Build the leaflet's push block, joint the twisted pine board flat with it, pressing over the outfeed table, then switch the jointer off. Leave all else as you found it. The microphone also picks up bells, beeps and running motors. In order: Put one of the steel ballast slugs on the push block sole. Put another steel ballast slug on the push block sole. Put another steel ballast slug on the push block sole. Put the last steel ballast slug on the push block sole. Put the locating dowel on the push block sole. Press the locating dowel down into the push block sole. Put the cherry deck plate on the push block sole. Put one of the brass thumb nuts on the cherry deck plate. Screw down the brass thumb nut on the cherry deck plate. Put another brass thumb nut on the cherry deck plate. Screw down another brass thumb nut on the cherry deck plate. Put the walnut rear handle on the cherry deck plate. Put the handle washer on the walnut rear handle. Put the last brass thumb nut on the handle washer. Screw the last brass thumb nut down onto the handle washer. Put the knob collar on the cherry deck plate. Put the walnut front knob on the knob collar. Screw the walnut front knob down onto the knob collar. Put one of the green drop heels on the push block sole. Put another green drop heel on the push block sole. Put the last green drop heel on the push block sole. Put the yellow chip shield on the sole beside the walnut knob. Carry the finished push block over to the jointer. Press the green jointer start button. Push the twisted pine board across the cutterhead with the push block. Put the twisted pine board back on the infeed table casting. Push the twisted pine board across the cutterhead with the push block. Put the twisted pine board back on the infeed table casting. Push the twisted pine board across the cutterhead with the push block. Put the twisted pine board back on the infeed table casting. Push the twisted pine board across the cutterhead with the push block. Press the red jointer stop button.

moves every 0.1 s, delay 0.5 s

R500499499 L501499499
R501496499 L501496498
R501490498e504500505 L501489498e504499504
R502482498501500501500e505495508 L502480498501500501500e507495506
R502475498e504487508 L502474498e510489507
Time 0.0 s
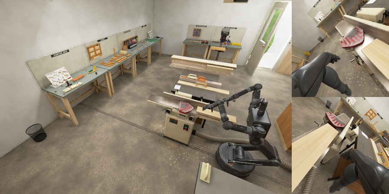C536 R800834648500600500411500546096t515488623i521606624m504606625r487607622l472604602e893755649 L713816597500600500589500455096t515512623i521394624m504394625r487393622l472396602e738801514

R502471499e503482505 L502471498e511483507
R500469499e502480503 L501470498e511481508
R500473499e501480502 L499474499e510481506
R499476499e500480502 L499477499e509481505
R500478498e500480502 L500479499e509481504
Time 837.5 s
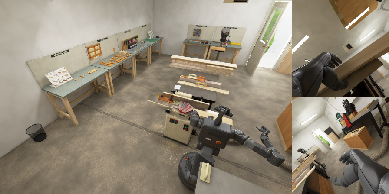C536 R841814517494519598600500506057t515511625i521583626m504583626r487584622l473586609e782786404 L740862600544523587489597479059t515491624i522416625m504417625r487417621l473415609e667827591

L486491482496500502500e476514499
L487482491492501504500e473502505
L486472503488502507500e465492512
L486465511484503508500e458488513
L486460515483503509500e458483513
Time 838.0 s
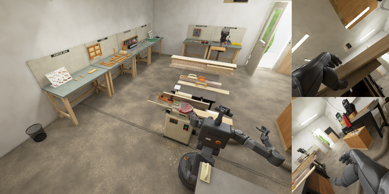C536 R841814517494519598600500506057t515511625i521583626m504583626r487584622l473586609e782786404 L738863595544525586488597477057t515489624i521417625m504417625r487416621l473415609e663831590

L486458515483503509500e465475513
L486459515483503509500e472468514
L487461515483503509500e476465513
L487462515483503509500e478463511
L487462514483502509500e479462509
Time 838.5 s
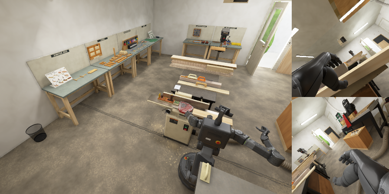C536 R841814517494519598600500506057t515511625i521583626m504583626r487584622l473586609e782786404 L731851594542546578478589460057t515489624i521417625m504417625r487416621l473415609e647832593

L489467512485502508500
L492476509488502506500
L495488505
hold
L499500501500500501500
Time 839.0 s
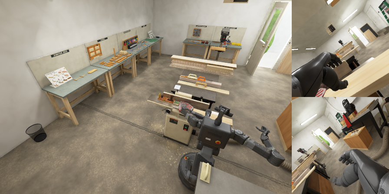C536 R841814517494519598600500506057t515511625i521583626m504583626r487584622l473586609e782786404 L724833601536573558462569438057t515489624i521417625m504417625r487416621l473415609e632817600

hold
L499500501
hold
hold
hold
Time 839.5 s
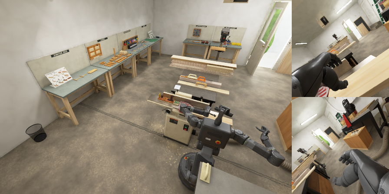C536 R841814517494519598600500506057t515511625i521583626m504583626r487584622l473586609e782786404 L721824603531582547456557430057t515489624i521417625m504417625r487416621l473415609e626807601

L501501502
L501501503
hold
hold
hold
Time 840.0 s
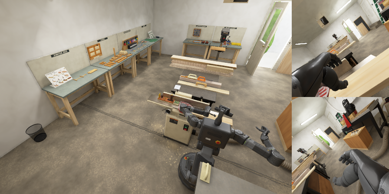C536 R841814517494519598600500506057t515511625i521583626m504583626r487584622l473586609e782786404 L721825603530583548455556431057t515489624i521417625m504417625r487416621l473415609e626807602

hold
hold
hold
hold
hold
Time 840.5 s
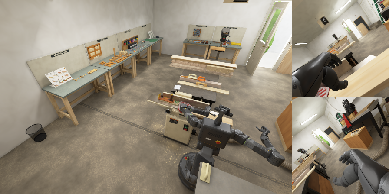C536 R841814517494519598600500506057t515511625i521583626m504583626r487584622l473586609e782786404 L722825604530583548455556430057t515489624i521417625m504417625r487416621l473415609e626807602

hold
hold
hold
hold
hold
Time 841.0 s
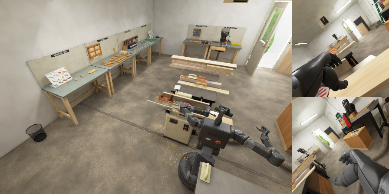C536 R841814517494519598600500506057t515511625i521583626m504583626r487584622l473586609e782786404 L722825604530583548455556431057t515489624i521417625m504417625r487416621l473415609e626807602

hold
hold
hold
hold
hold
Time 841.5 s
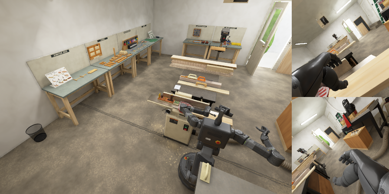C536 R841814517494519598600500506057t515511625i521583626m504583626r487584622l473586609e782786404 L722825604530583548455556431057t515489624i521417625m504417625r487416621l473415609e626807602

hold
hold
hold
hold
hold
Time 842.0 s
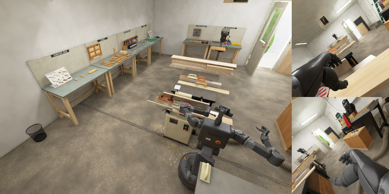C536 R841814517494519598600500506057t515511625i521583626m504583626r487584622l473586609e782786404 L722825604530583548455556431057t515489624i521417625m504417625r487416621l473415609e626807602

hold
hold
hold
hold
hold
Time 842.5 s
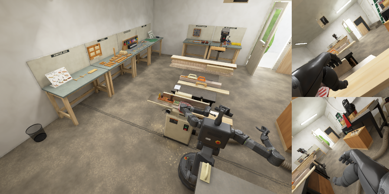C536 R841814517494519598600500506057t515511625i521583626m504583626r487584622l473586609e782786404 L722825604530583548455556431057t515489624i521417625m504417625r487416621l473415609e626807602

hold
hold
hold
hold
hold
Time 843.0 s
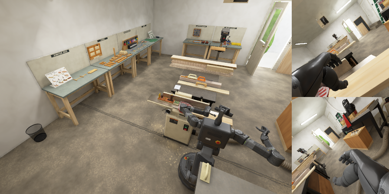C536 R841814517494519598600500506057t515511625i521583626m504583626r487584622l473586609e782786404 L722825604530583548455556431057t515489624i521417625m504417625r487416621l473415609e626807602

hold
hold
hold
hold
B501503501
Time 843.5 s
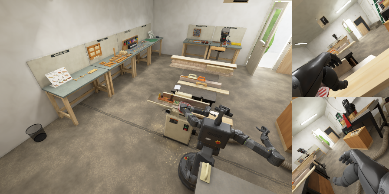C536 R841814517494519598600500506057t515511625i521583626m504583626r487584622l473586609e782786404 L722825604530583548455556431057t515489624i521417625m504417625r487416621l473415609e626807602

B503509504
B506516508
B508523512
L498501503499500499500 B510531516
B512538519
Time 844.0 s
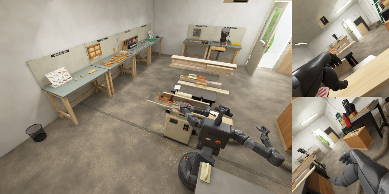C536 R841814517494519598600500506057t515511625i521583626m504583626r487584622l473586609e782786404 L722825604530583548455556431057t515489624i521417625m504417625r487416621l473415609e626807602

B514543522
B516548524
B518554527
B519558529
B520562531
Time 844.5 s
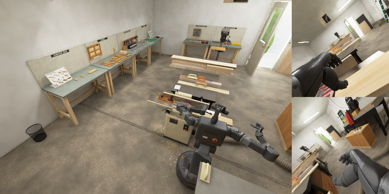C536 R830814532490519598599500511057t515511625i521583626m504583626r487584622l473586609e778785414 L708825613529583549459556428057t515489624i521417625m504417625r487416621l473415609e614807606

B521565532
B521567533
B521568534
B522569535
B522569535
